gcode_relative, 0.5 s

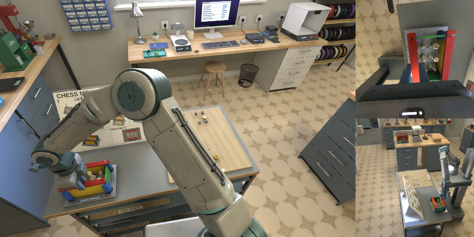R 343 452 109, 0 -1 -100, 100 7 0, 19. Base. Camera 4 139 747, 70 -10 -71, -15 -99 0

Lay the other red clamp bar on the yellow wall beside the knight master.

G91 G1 X-0.2 Y0.3 Z-20.5 A0.0 B0.0 C0.0 S0.3
